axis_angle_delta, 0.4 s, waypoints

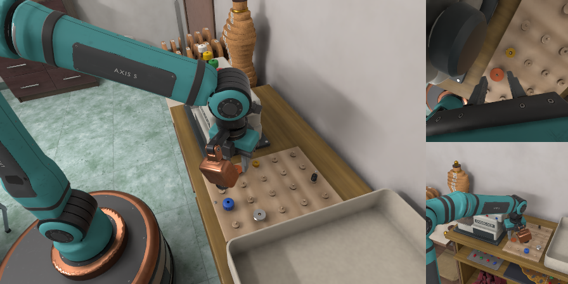R 541 -253 37, 8 4 -100, 49 -87 0, 43. Camera 300 -634 530, 32 67 -67, 87 -49 -8

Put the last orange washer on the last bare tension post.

position: 0.1 0.1 -1.7
